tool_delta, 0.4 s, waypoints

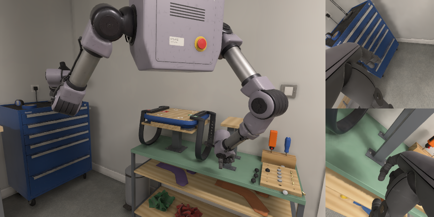R 341 477 912, 1 100 0, 58 -1 82, 21, tips 15 21 109, 23 72 110, 5 43 74, -11 40 66, -27 37 60. L -589 197 1032, 0 100 0, 40 0 -91, 96, tips 15 12 123, 26 -105 124, 5 -106 125, -16 -106 122, -40 -102 103. Base. Camera 1263, 0 17 99, 100 -2 0

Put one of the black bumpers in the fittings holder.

R500501500500500500501t500500500i500500500m500500499r500500499l500500499 L501500500 B417417553
